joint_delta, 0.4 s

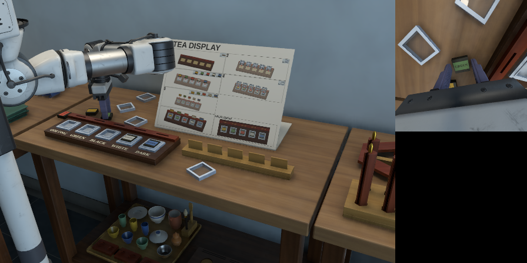R joints 23 86 -99 105 84 -82 134, 665 242 823, 0 0 -100, -79 -62 0, 46. Torso joints 650. Base. Camera -128 -781 1377, 70 54 -46, 59 -80 -4

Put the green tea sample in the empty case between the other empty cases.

R500498499500498501500500 B500500500
